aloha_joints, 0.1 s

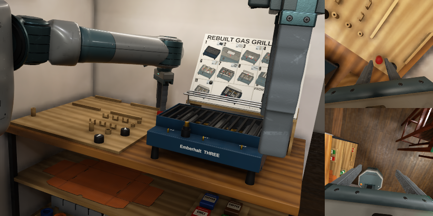R joints 116 19 -98 73 -66 98 -126, 668 -95 361, 0 0 -100, 0 -100 0, 128. L joints 85 46 97 66 92 86 105, 248 897 67, 0 0 -100, -61 79 0, 44. Torso joints 666. Base. Camera 644 -469 468, -26 92 -27, 95 29 8
[1.485, 0.808, 1.685, 1.147, 1.605, 1.496, 1.834, 0.34, 2.033, 0.331, -1.712, 1.275, -1.157, 1.709, -2.199, 1.00, 0.666, 0.000, 0.000, 0.000]

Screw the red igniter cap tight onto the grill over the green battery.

[1.448, 0.809, 1.735, 1.140, 1.619, 1.463, 1.835, 0.34, 2.033, 0.331, -1.712, 1.276, -1.157, 1.709, -2.199, 1.00, 0.666, 0.000, 0.000, 0.000]
